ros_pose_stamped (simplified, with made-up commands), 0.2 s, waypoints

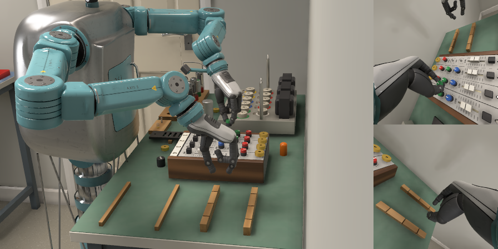R 484 -332 133, 0 0 -100, 100 -1 0, 12, tips 15 28 124, 15 66 125, 6 44 75. L 458 -12 136, -1 1 -100, -79 62 1, 4, tips 15 -34 124, 16 -60 126, 7 -45 63. Base. Camera 664 -1356 643, -23 91 -36, 97 22 -6
right_pose: {position: {x: 0.4840, y: -0.3323, z: 0.1331}, orientation: {x: 0.709, y: 0.705, z: 0.000, w: 0.001}}
right_gripper: {position: 0.0121}
right_thumb: {thumb_x: 0.0148, thumb_y: 0.0280, thumb_z: 0.1240}
right_index: {index_x: 0.0154, index_y: 0.0664, index_z: 0.1251}
right_middle: {middle_x: 0.0064, middle_y: 0.0440, middle_z: 0.0747}
left_pose: {position: {x: 0.4578, y: -0.0117, z: 0.1356}, orientation: {x: 0.437, y: -0.900, z: -0.004, w: 0.001}}
left_gripper: {position: 0.0038}
left_thumb: {thumb_x: 0.0154, thumb_y: -0.0336, thumb_z: 0.1241}
left_index: {index_x: 0.0158, index_y: -0.0598, index_z: 0.1255}
left_middle: {middle_x: 0.0068, middle_y: -0.0450, middle_z: 0.0627}
base: {forward: 0.0000, left: 0.0000, turn_left: 0.000}

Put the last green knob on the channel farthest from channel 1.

right_pose: {position: {x: 0.4840, y: -0.3325, z: 0.1330}, orientation: {x: 0.709, y: 0.705, z: 0.000, w: 0.000}}
right_gripper: {position: 0.0119}
right_thumb: {thumb_x: 0.0150, thumb_y: 0.0283, thumb_z: 0.1240}
right_index: {index_x: 0.0152, index_y: 0.0660, index_z: 0.1251}
left_pose: {position: {x: 0.4685, y: -0.0654, z: 0.1366}, orientation: {x: 0.498, y: -0.867, z: -0.001, w: -0.002}}
left_gripper: {position: 0.0000}
left_thumb: {thumb_x: 0.0163, thumb_y: -0.0455, thumb_z: 0.1205}
left_index: {index_x: 0.0175, index_y: -0.0481, index_z: 0.1218}
left_middle: {middle_x: 0.0067, middle_y: -0.0450, middle_z: 0.0625}
